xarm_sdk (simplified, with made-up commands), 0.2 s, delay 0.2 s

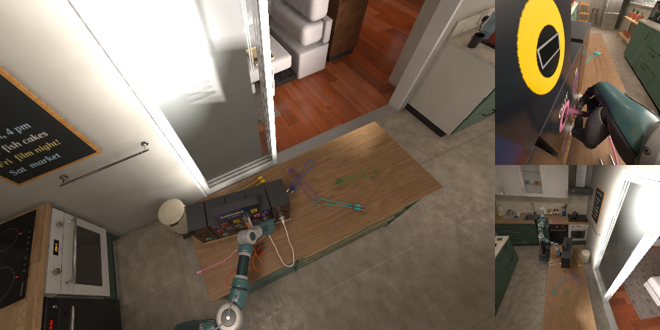R 652 -652 988, 53 5 -85, 7 -100 -1, 3, tips 13 34 105, 18 60 110, 7 45 63, -10 43 56, -22 42 51. Base. Camera 250 -690 2213, 53 8 -84, -8 -99 -14
arm.set_servo_cartesian([651.9, -652.0, 988.3, -179.2, -31.9, 3.8])
arm.set_gripper_position(29)
arm.move_thumb(12.7, 34.1, 104.9)
arm.move_index(17.8, 60.2, 110.5)
arm.move_middle(6.7, 44.6, 63.2)
arm.move_ring(-9.8, 43.4, 56.4)
arm.move_little(-22.1, 42.3, 51.1)
base.move(0.0, 0.0, 0.0)

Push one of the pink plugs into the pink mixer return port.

arm.set_servo_cartesian([618.1, -657.3, 1017.4, -179.2, -31.9, 4.0])
arm.set_gripper_position(128)
arm.move_thumb(16.3, 27.1, 106.0)
arm.move_index(16.8, 69.5, 107.4)
arm.move_middle(6.7, 43.6, 71.6)
arm.move_ring(-9.7, 40.5, 61.2)
arm.move_little(-21.6, 40.6, 55.3)
base.move(-0.2, 0.2, -0.1)
